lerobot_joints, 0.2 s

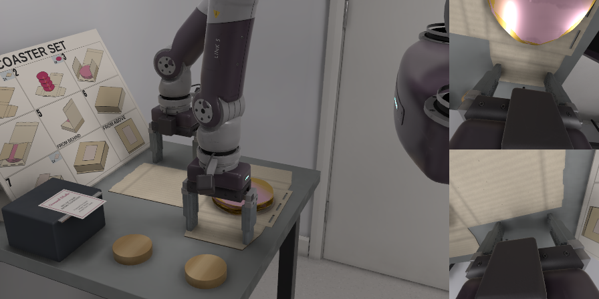R joints -1 80 10 49 0 41 -82, 581 -178 862, 0 0 -100, 99 -12 0, 94. L joints -22 54 30 86 1 10 -73, 405 45 864, 0 0 -100, -100 7 0, 94. Torso joints 847. Base. Camera 165 723 1340, 29 -86 -42, -95 -32 0
{"right_j1.pos": -1.2, "right_j2.pos": 79.7, "right_j3.pos": 9.8, "right_j4.pos": 49.0, "right_j5.pos": -0.1, "right_j6.pos": 41.5, "right_j7.pos": -81.7, "right_grip.pos": 100, "left_j1.pos": -22.4, "left_j2.pos": 53.9, "left_j3.pos": 29.8, "left_j4.pos": 85.9, "left_j5.pos": 0.9, "left_j6.pos": 10.3, "left_j7.pos": -72.6, "left_grip.pos": 100, "t1.pos": 847.1, "forward.pos": 0.0, "left.pos": 0.0, "turn_left.pos": 0.0}

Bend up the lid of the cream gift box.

{"right_j1.pos": -1.8, "right_j2.pos": 79.2, "right_j3.pos": 9.9, "right_j4.pos": 49.4, "right_j5.pos": 0.0, "right_j6.pos": 41.6, "right_j7.pos": -81.7, "right_grip.pos": 100, "left_j1.pos": -22.4, "left_j2.pos": 54.9, "left_j3.pos": 30.0, "left_j4.pos": 85.2, "left_j5.pos": 1.5, "left_j6.pos": 9.6, "left_j7.pos": -73.1, "left_grip.pos": 100, "t1.pos": 846.3, "forward.pos": -0.1, "left.pos": 0.0, "turn_left.pos": 0.0}
